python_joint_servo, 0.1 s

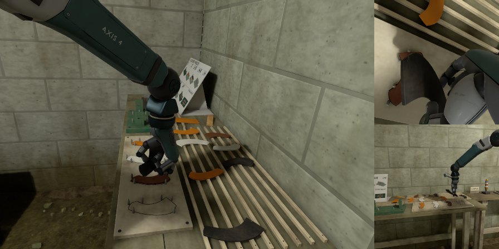R joints 54 39 87 58 57, 401 -412 83, 19 60 -78, -30 -72 -62, 15, tips 17 26 106, 17 66 108, 7 45 63. Torso joints 566. Base. Camera -124 -395 425, 90 -20 -38, -20 -98 5
arm.servo_j([0.947, 0.676, 1.511, 1.009, 0.987])
arm.gripper.move(0.015)
arm.move_thumb(0.017, 0.026, 0.106)
arm.move_index(0.017, 0.066, 0.108)
arm.move_middle(0.007, 0.045, 0.063)
torso.move(0.566)
base.move(0.000, 0.000, 0.000)

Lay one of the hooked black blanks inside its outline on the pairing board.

arm.servo_j([0.916, 0.719, 1.441, 1.180, 1.273])
arm.gripper.move(0.000)
arm.move_thumb(0.018, 0.040, 0.100)
arm.move_index(0.020, 0.052, 0.100)
arm.move_middle(0.007, 0.045, 0.064)
